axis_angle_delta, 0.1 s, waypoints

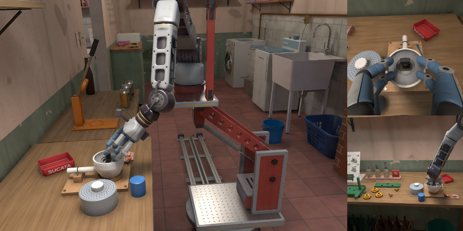R 551 515 118, 72 0 -69, 0 -100 0, 48, tips 19 -32 147, 18 33 147, -18 33 147, -18 -32 147. Camera 391 1418 577, -6 -93 -35, -100 8 -3

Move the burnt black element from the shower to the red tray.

position: -0.1 -0.1 -0.2; rotation: -0.27 0.88 0.39 0.1; gripper: 2.9; thumb: 0.0 1.1 0.0; index: 0.0 -1.2 0.0; middle: 0.0 -1.1 0.0; ring: 0.0 1.1 0.0
